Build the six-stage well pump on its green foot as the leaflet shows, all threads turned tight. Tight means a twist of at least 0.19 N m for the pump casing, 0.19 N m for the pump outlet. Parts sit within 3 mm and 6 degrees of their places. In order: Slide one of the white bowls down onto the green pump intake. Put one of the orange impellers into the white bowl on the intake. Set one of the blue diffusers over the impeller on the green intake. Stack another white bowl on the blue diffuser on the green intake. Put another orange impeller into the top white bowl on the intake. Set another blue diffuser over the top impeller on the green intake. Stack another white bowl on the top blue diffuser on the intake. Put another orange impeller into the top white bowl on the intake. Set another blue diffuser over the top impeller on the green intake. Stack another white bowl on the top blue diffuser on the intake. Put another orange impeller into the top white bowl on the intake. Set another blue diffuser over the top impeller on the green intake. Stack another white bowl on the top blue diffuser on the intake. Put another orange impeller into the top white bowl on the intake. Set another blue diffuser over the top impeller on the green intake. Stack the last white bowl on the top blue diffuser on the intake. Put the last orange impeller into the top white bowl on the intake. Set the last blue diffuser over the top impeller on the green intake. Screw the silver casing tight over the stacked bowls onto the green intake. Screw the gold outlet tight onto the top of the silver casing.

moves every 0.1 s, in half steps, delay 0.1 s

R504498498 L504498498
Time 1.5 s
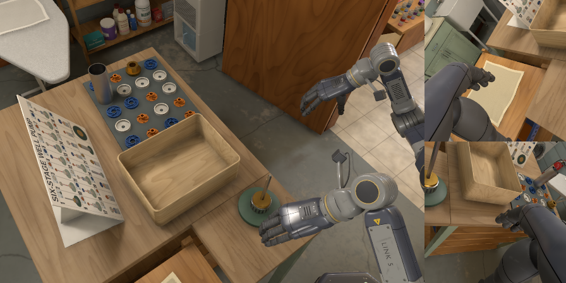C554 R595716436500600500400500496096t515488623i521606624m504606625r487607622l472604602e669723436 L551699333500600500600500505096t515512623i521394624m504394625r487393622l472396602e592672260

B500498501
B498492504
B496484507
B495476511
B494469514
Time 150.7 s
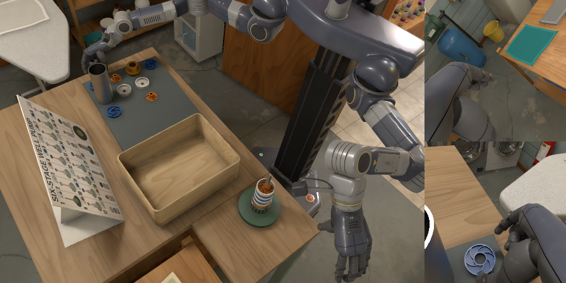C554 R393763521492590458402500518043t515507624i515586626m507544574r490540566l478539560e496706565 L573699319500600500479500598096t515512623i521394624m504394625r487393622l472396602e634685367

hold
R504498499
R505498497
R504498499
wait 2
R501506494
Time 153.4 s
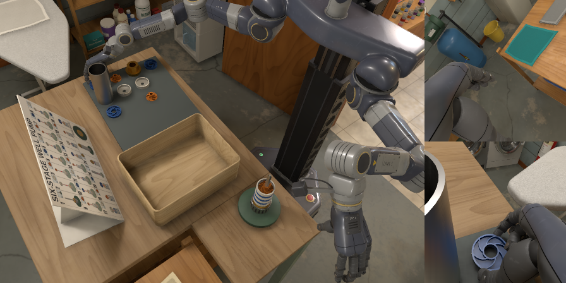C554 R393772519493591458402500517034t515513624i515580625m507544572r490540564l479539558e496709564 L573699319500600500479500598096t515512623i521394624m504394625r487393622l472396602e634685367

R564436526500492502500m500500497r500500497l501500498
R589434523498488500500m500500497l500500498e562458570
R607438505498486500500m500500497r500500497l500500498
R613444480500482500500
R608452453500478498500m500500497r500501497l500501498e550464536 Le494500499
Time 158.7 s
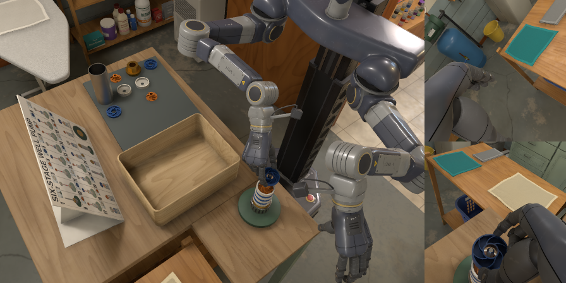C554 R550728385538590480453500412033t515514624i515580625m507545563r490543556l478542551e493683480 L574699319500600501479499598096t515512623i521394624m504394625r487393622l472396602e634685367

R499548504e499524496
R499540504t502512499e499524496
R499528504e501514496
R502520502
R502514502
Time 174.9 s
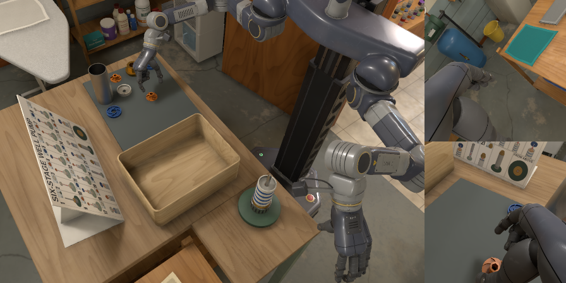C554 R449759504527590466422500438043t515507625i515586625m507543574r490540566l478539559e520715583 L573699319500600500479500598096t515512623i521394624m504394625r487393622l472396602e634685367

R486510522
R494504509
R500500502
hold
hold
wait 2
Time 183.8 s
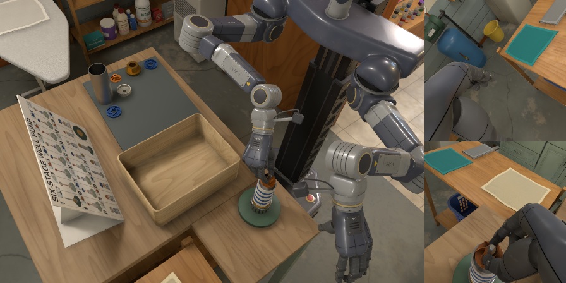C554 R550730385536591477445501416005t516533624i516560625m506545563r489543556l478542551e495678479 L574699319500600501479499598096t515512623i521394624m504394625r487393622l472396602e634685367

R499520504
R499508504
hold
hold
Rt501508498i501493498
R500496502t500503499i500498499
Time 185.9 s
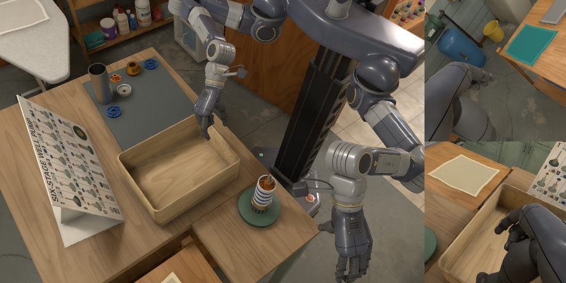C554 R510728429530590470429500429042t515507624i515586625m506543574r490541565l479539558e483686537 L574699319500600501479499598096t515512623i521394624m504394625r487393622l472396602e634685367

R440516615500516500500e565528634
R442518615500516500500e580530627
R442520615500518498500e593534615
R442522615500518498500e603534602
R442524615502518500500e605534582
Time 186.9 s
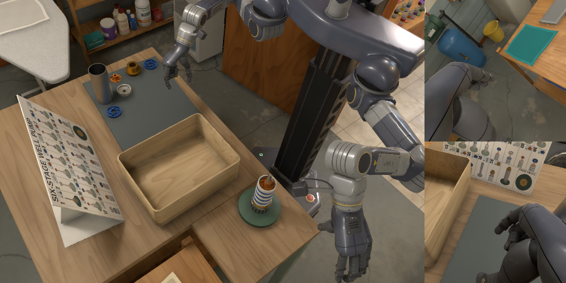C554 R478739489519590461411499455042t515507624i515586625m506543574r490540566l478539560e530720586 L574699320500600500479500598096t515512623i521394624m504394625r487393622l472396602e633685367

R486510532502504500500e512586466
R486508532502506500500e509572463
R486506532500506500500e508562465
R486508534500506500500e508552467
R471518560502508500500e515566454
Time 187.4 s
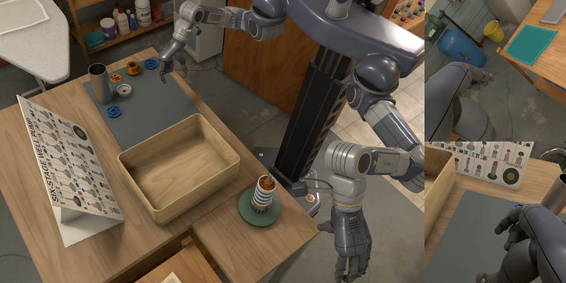C554 R473742498517590460409499460042t515507624i515586625m506543574r490540566l478539560e534740577 L573699319500600501479500598096t515512623i521394624m504394625r487393622l472396602e633685367

R453528591502514500500e519574440
R446534608500516500500e515564440
R445536612500516500500e502548445
R445538612502516500500e487536451
R445538612502516500500e475522459
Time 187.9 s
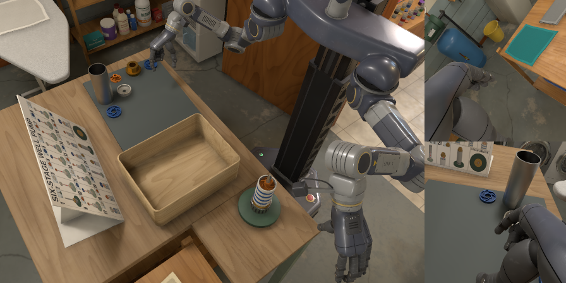C554 R461750521512590459404500471042t515507624i515586625m506543574r490540566l478539560e537754564 L573699319500600501479500598096t515512623i521394624m504394625r487393622l472396602e633685367

R446538606502512500500e466510465
R447536598502508502500e466498484
R457532581502506502500e470490497
R466522565502506500500e473488501
R476514544e481488503
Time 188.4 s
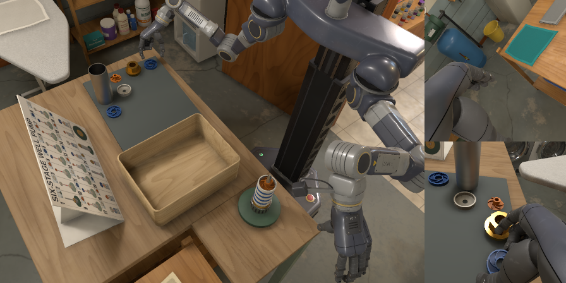C554 R446761549509590458402500481042t515507624i515586625m506543574r490540566l478539560e528755557 L573699319500600500479500598096t515512623i521394624m504394625r487393622l472396602e634685367

R485508526
R494502513
hold
hold
hold
hold
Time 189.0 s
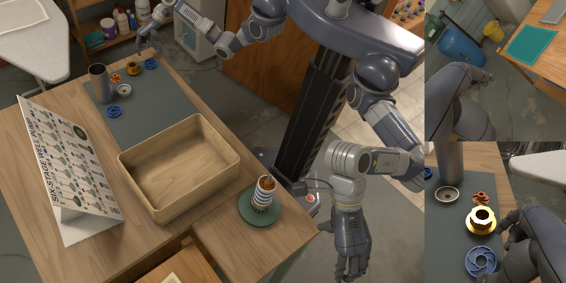C554 R443763554508590458402500482042t515507624i515586625m506543574r490540566l478539560e527754558 L573699319500600500479500598096t515512623i521394624m504394625r487393622l472396602e634685367

R502500498
R505500497
hold
hold
hold
R503508496500498502500
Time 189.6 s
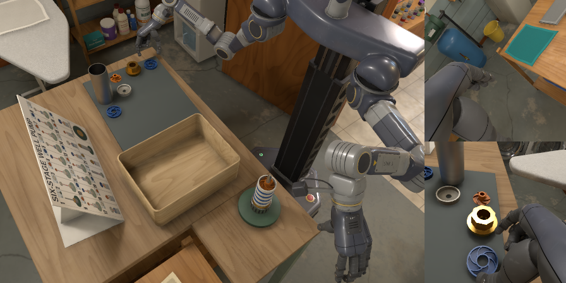C554 R444763554508591458402500482042t515507624i515586625m506543574r490540566l478539560e527754558 L573699319500600500479500598096t515512623i521394624m504394625r487393622l472396602e634685367

R505518493500494502500
R506528491500492500500
R505534493500492500500
R503536496
R502532500
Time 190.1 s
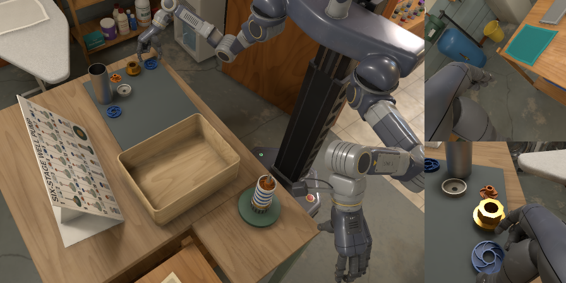C554 R444770552510591459403500476042t515507624i515586625m506543574r490540566l478539560e529756556 L573699319500600500479500598096t515512623i521394624m504394625r487393622l472396602e634685367

R502524500
R502516500
R502508500
hold
hold
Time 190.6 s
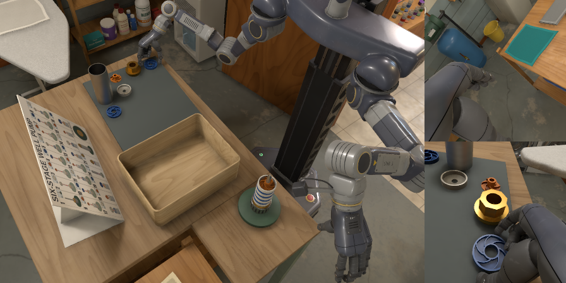C554 R444775552510591459403500476042t515507624i515586625m506543574r490540566l478539560e530758554 L573699319500600500479500598096t515512623i521394624m504394625r487393622l472396602e634685367

hold
R502500500t500509500i500491500
Rt500503500i500497500
R502500500t501507500i501493500m500500498r500500499l501500499
Rt500503500i500495500m500501500r500500501l501500500
R502488500m500500501
R505474497i500497500m500500501r501500500
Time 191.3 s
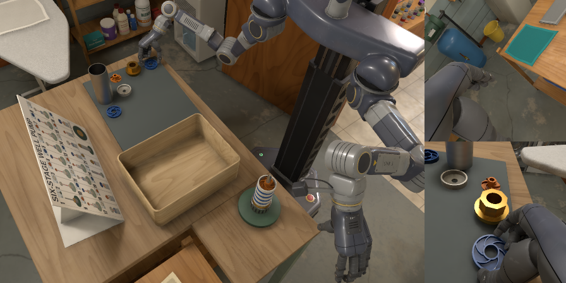C554 R444775552510591459403500476035t515512624i515579625m506544574r490540566l479539559e530758554 L573699319500600500479500598096t515512623i521394624m504394625r487393622l472396602e634685367

R510456488500496500500t501508500i501493500m500500498r500500497l500500498
R519440475500492500500t501512499i501489499m500500497
R533430451498488500500m500500497r500500497l501500497e497496506
R546428429498482500500t501513498i501488498m500500497r500500497e498500502
R554434414500474500500i501487498m500500497r500500497l501500498e495502495
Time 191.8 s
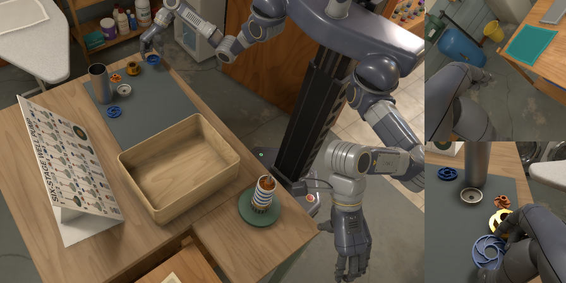C554 R450761543513590459405499469033t515514624i515579625m506544571r490540563l479540557e529757555 L573699319500600500479500598096t515512623i521394624m504394625r487393622l472396602e634685367

R558442405500470500500m500500497r500500497l500500498e490502490
R561450399498468500500m500500497r500500497l500500498e488502488
R564454398498468500500e486500485
R564458398500468500500t500512499m500500497r500501497l500501498e485496491
R566462396498468498500e484488507
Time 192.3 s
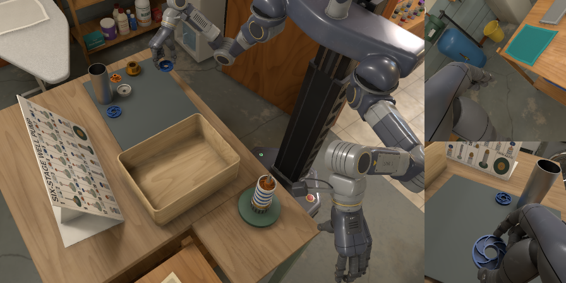C554 R466746517523591465417499444033t515514624i515578625m506544567r490540559l479540554e527757553 L573699319500600500479500598096t515512623i521394624m504394625r487393622l472396602e633685367

R566464394498468498500m500500497l500501498e480480519
R566464396498468500500e473470524
R564466394498468500500t501513499m500501498r499501499l500501499e463460526
R566468394498470500500e450460509
R566468394498472500500e438466483
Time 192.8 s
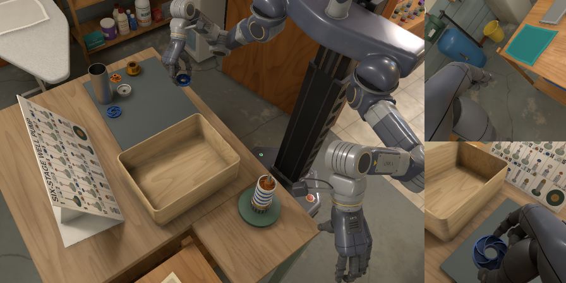C554 R486736486533591475439500420033t515513624i515578625m506545563r490541556l478541551e517749558 L573699319500600500479500598096t515512623i521394624m504394625r487393622l472396602e634685367

R566466394498474500500r500502499e432468463
R566468394498480500500e430466450
R566468396498488500500e431464443
R566468396498494500500e431458430
R568470397e436454419
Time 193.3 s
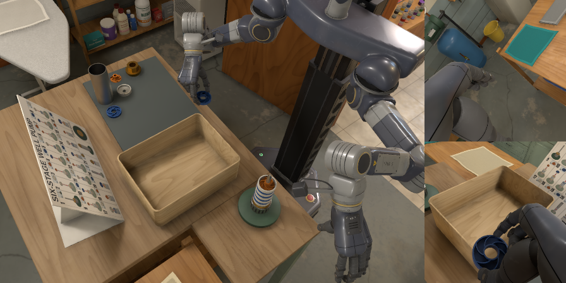C554 R504727456537591480453500412033t515513624i515578625m506545563r490543556l478542551e498738543 L573699319500600500479500598096t515512623i521394624m504394625r487393622l472396602e634685367

R567472399e442450408
R567472399e450448397
R568472397e461446389
R568474397e477446384
R568478397e496460375
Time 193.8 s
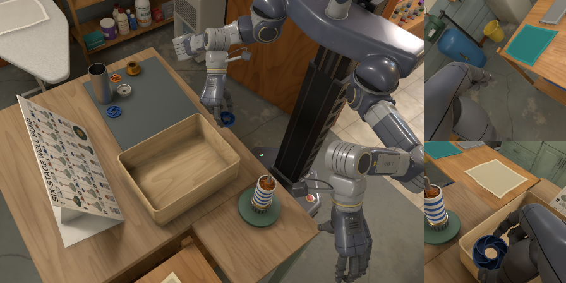C554 R521721430537591480454500411033t515513624i515578625m506545563r490543556l478542551e486726521 L573699319500600500479500598096t515512623i521394624m504394625r487393622l472396602e634685367

R568482397
R568488397
R566492396
R563500402e535470407
R557508413e539478422
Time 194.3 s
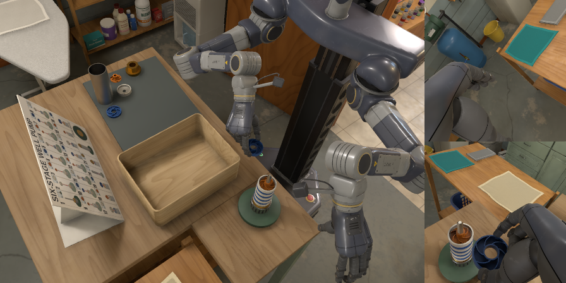C554 R542717398537591480454500411033t515513624i515578625m506545563r490543556l478542551e492713483 L574699319500600500479500598096t515512623i521394624m504394625r487393622l472396602e634685367

R543512431e535490441
R530516449e528496460
R518514469
R509508483
R503504494
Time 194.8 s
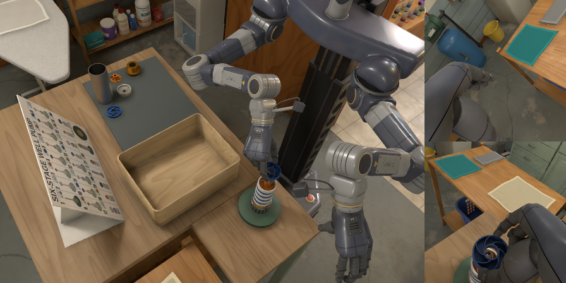C554 R550721385537591480453500412033t515513624i515578625m506545563r490543556l478542551e498711472 L574699319500600501479499598096t515512623i521394624m504394625r487393622l472396602e634685367

hold
hold
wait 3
R499498506
hold
R499498506
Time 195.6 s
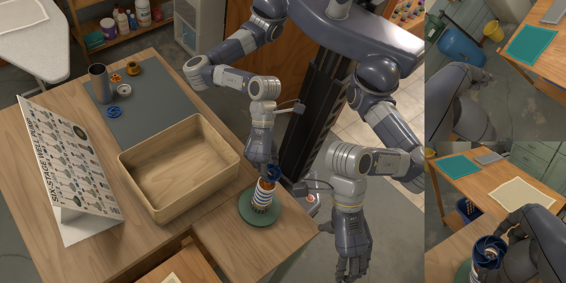C554 R550721385537591480453499412033t515513624i515578625m506545563r490543556l478542551e498712473 L574699319500600501479499598096t515512623i521394624m504394625r487393622l472396602e634685367

hold
hold
R500500500
R500502498
R500506500
R502510502
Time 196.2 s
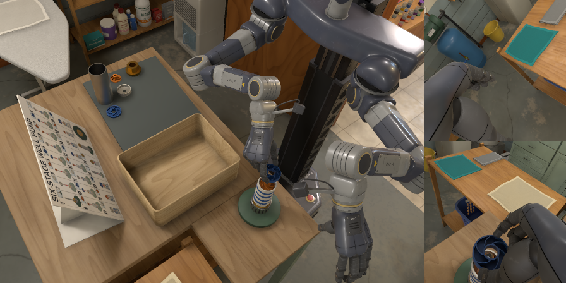C554 R550721384537591480453499412033t515513624i515578625m506545563r490543556l478542551e499712473 L574699319500600501479499598096t515512623i521394624m504394625r487393622l472396602e634685367

R501512504
R501514504
R499520504
R500526502
R500530502
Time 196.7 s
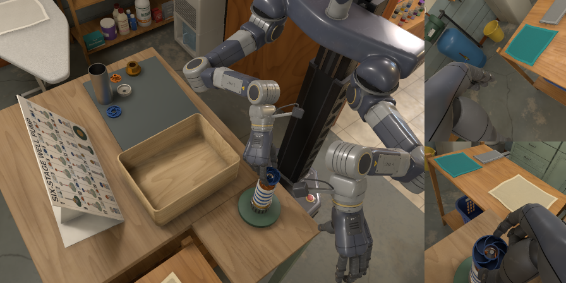C554 R550726384537591480453499412033t515513624i515578625m506545563r490543556l478542551e499716474 L574699319500600501479499598096t515512623i521394624m504394625r487393622l472396602e634685367

R499530504
R499522504
R501514504
R501510504
R502510502e497500504
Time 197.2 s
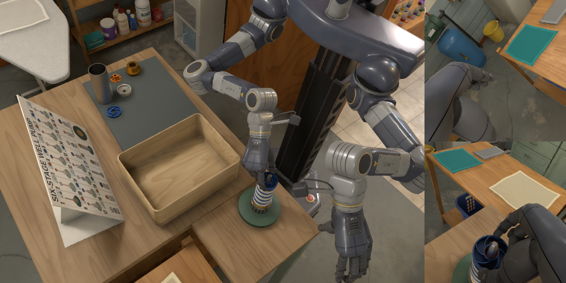C554 R550732384537591480453499412033t515513624i515578625m506545563r490543556l478542551e499719475 L574699319500600501479499598096t515512623i521394624m504394625r487393622l472396602e634685367

R500506502
hold
hold
hold
Rt500506500i501494500
R501496504t501500500i500499500
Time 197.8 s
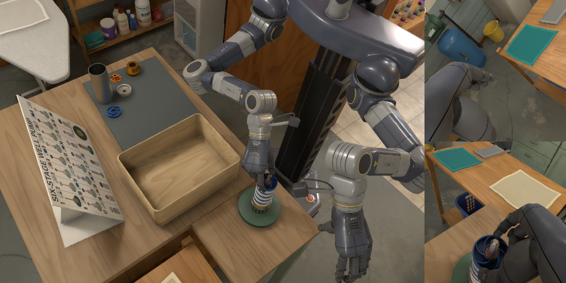C554 R550734384537591480453499412034t515513624i515578625m506545563r490543556l478542551e498719476 L574699319500600501479499598096t515512623i521394624m504394625r487393622l472396602e634685367

R499492504t500499500i500502500
R497488506t500497500i500503500
R490486512t500497500i500504500
R478482520t500495500i500505500m500499503r500499502l500499501
R461482537500504500500t500497500m500499507r500497503l500498504
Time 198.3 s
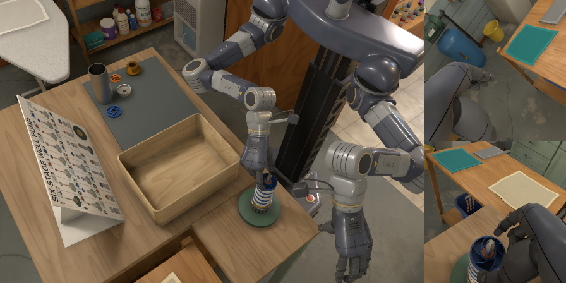C554 R547731386537591480453499412040t515509625i515584625m506544563r490543556l478541551e497719477 L574699319500600501479499598096t515512623i521394624m504394625r487393622l472396602e634685367

R444486553500506498500i500503500m500498507r500498506l500499503
R428494570500510498500m500500506r500499504l501499505e464514573
R417500584500512500500m500500505e463516591
R414506590500518500500r500500502l501499504
R414512592502522500500r500500502l500500502
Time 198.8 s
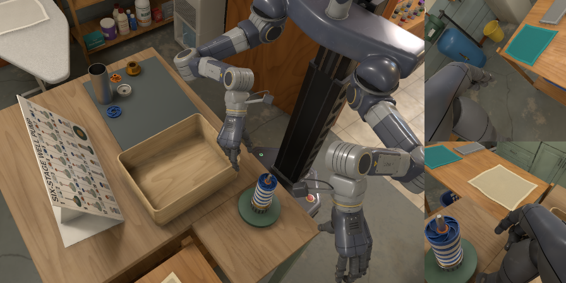C554 R527730405535590475443499418043t515507625i515586625m506543573r490540562l479539558e488724499 L573699319500600501479499598096t515512623i521394624m504394625r487393622l472396602e634685367

R414518592502524500500m500500501r500500502l500500502e491532602
R414520592500524500500r500500502e503534606
R416522592500524500500r500500502e515538604
R416524592502526500500r500500502e522534600
R418524591502526500500e531532595
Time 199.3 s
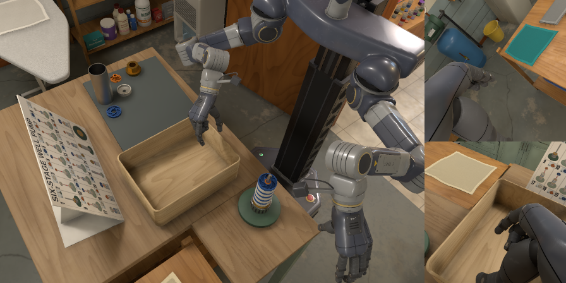C554 R503736430528590468426500433043t515507625i515586625m506543574r490540565l478539560e491734528 L574699319500600501479499598096t515512623i521394624m504394625r487393622l472396602e634685367

R418524591502524500500e541532589
R416526590502524500500e548532582
R416526590500524500500e551530575
R418526591500526500500e553526565
R418526591502526500500e551522552
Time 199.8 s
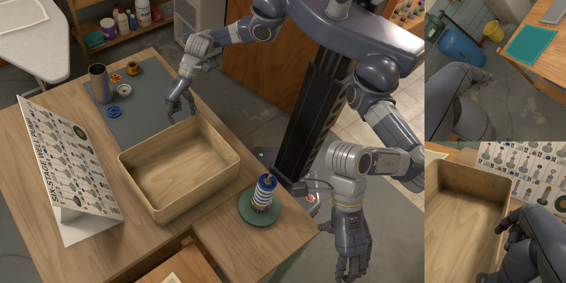C554 R480743454520590462412500453043t515507625i515586625m506543574r490540566l479539560e504743550 L573699319500600501479499598096t515512623i521394624m504394625r487393622l472396602e634685367

R418526591502524500500e549518544
R418526591500524500500e546514537
R418526591500526500500e539512530
R418526591500526500500e531508522
R419526589500526500500e523504517
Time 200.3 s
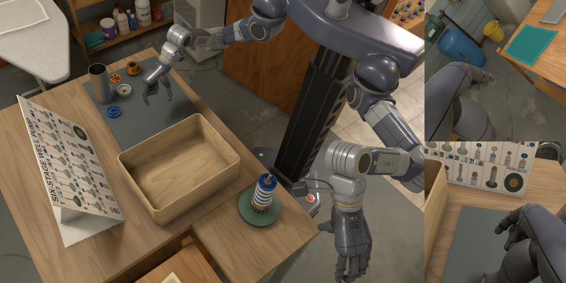C554 R456751479511590458403501475043t515507625i515586625m506543574r490540566l479539560e517747560 L573699319500600501479500598096t515512623i521394624m504394625r487393622l472396602e634685367

R419526589502524502500e518500513
R419528589502522502500e510498512
R419528589500522500500e502494509
R421526585500518500500e497490508
R429526578500514502500e491488504
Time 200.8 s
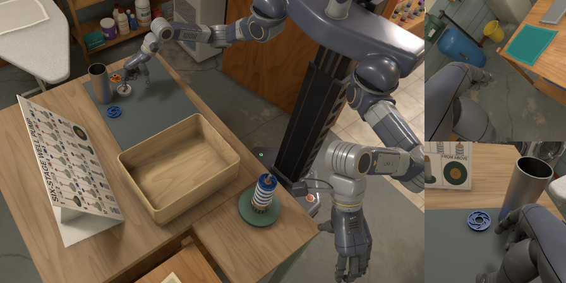C554 R433758503503590457400501495043t515507625i515586625m506543574r490540566l479539560e519746563 L573699319500600500479500598096t515512623i521394624m504394625r487393622l472396602e634685367

R444524563502510502500
R456518549
R472512531500502500500
R485506518
R495502507
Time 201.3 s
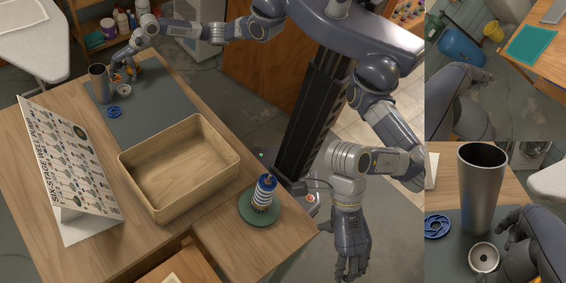C554 R422763515501590457400501500043t515507625i515586625m506543574r490540566l479539560e517744563 L573699319500600500479500598096t515512623i521394624m504394625r487393622l472396602e634685367

hold
hold
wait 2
R504500499
R505500497
hold
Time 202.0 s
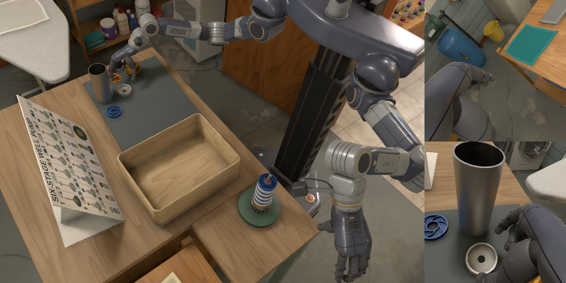C554 R422764515501590457400501500043t515507625i515586625m506543574r490540566l479539560e517744563 L573699319500600500479500598096t515512623i521394624m504394625r487393622l472396602e634685367

hold
R502498500
hold
R502502498
R501510494
R500520490500500502500
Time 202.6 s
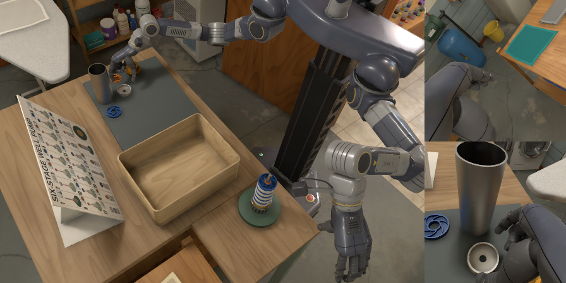C554 R422765514501590457400501500043t515507625i515586625m506543574r490540566l479539560e517744563 L573699319500600500479500598096t515512623i521394624m504394625r487393622l472396602e634685367

R500530490
R501534494
R500532498e507510495
R502528498e506506499
R502520500
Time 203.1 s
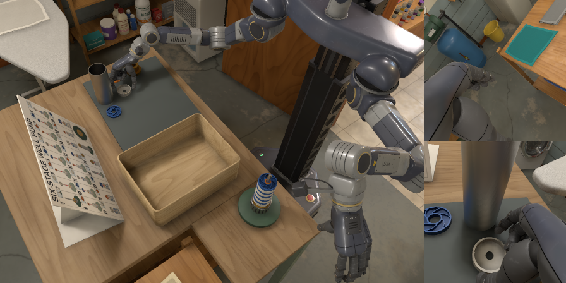C554 R421774512500590457400500500043t515507625i515586625m506543574r490540566l479539560e519748561 L573699319500600500479500598096t515512623i521394624m504394625r487393622l472396602e634685367

R502510502
hold
R502500500
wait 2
R502500500t500507500i500492500
Rt500511500i500488500
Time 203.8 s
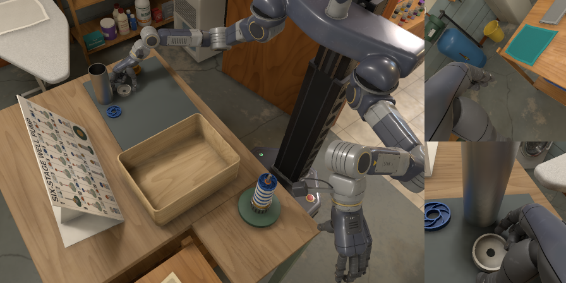C554 R421775512500590457400500500041t515508625i515585625m506543574r490540566l479539560e519748560 L573699319500600500479500598096t515512623i521394624m504394625r487393622l472396602e634685367

Rt500510500
Rt500499500i500499500
R507488497t500503499i501496499m500500499r500500499l500500499
R512476492t500508499i501491499m500500497r500500497l500500497
R526464478500498500500t501511499i501489499l501500497
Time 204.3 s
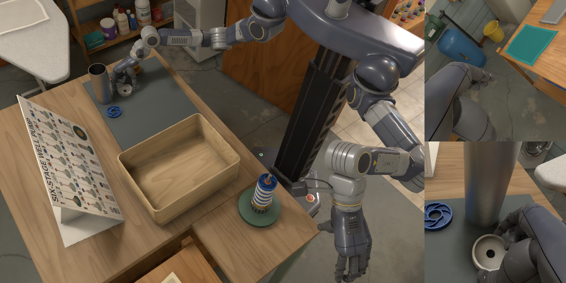C554 R422773511500590457400500500034t515512624i515578625m506543573r490540565l478539558e519748561 L573699319500600500479500598096t515512623i521394624m504394625r487393622l472396602e634685367

R542456459500494500500t501511499m500500497r500500497
R562452440500490500500t501513499i501488499m500500497r500500497l501501498e506502501
R575448426500488500500m500500497l501501498e504502499
R582450418500482500500m500500497r500500497l500500498e497502495
R585454414500478500500m500500497l500500498e489500494
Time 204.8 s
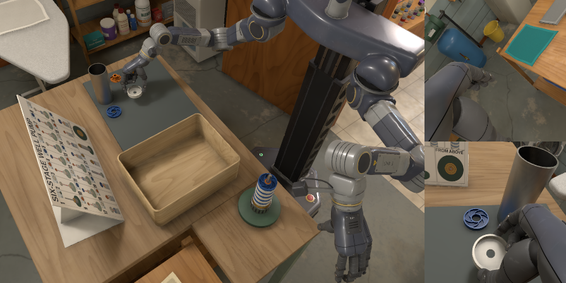C554 R439760494504591458401499490033t515513624i515578626m506543568r490540561l479540555e521749560 L573699319500600500479500598096t515512623i521394624m504394625r487393622l472396602e634685367

R587456412500476500500m500500497r500501497l500500498e481496490
R587458414500474500500e474492487
R587460414498474498500m500501497r500501498l500501498e466488484
R587460414498474498500e459484478
R587460412500474500500e452480471
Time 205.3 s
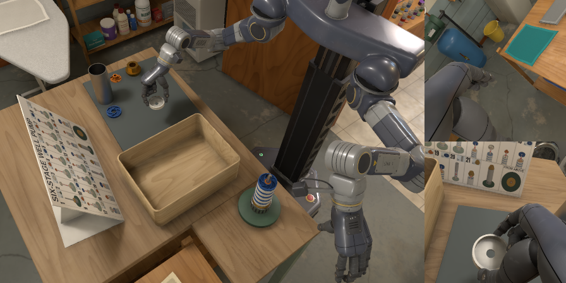C554 R463749470514591460406500467034t515513624i515578626m506544563r490541557l479541552e514747557 L573699319500600500479500598096t515512623i521394624m504394625r487393622l472396602e634685367

R587460412500474500500m500501499r499501499l500501499e446476462
R587462412500474498500e440472452
R587462412498474500500e439468442
R587462412498474500500e439466432
R587462414500476500500e441462420
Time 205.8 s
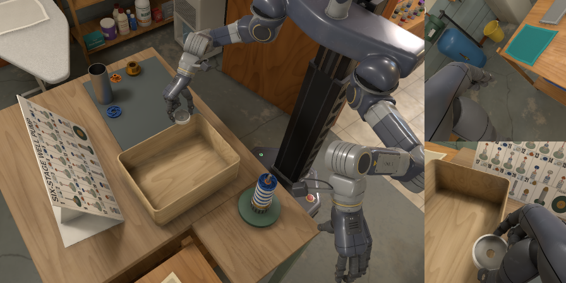C554 R488739445523591465417500445034t515513624i515578626m506545563r490542556l478542551e497738542 L573699319500600500479500598096t515512623i521394624m504394625r487393622l472396602e634685367

R587462414500476500500e448458409
R587462412498474500500e457456403
R587464412498474500500e466456396
R589464413500476500500e477456390
R589464413498476498500e490454390
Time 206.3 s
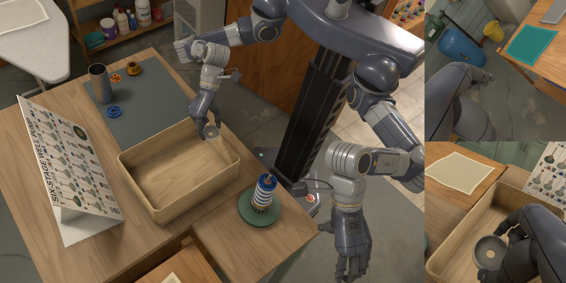C554 R510730423530591471430500428034t515513624i515578626m506545563r490542556l478542551e487728521 L573699319500600500479500598096t515512623i521394624m504394625r487393622l472396602e634685367

R589466413498474498500
R589470413498476500500
R589472413498478500500
R587478414498482500500e532462402
R582484421498488500500e536464413
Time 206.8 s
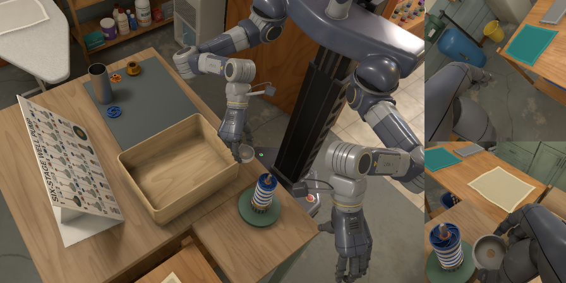C554 R537721396537591479449501414034t515513624i515578626m506545563r490542556l478542551e491714485 L574699319500600501479500598096t515512623i521394624m504394625r487393622l472396602e634685367

R566494437498492500500e537478432
R549502452e531490451
R532506471498498502500
R517508485
R507504495500500500500
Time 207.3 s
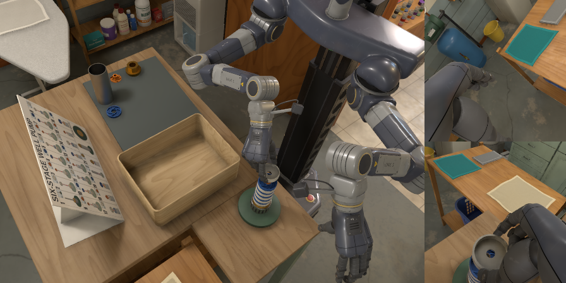C554 R549721384537591480453500412034t515513624i515578626m506545563r490542556l478542551e498711472 L574699319500600501479499598096t515512623i521394624m504394625r487393622l472396602e634685367

hold
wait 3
R499498506
hold
hold
R499500504
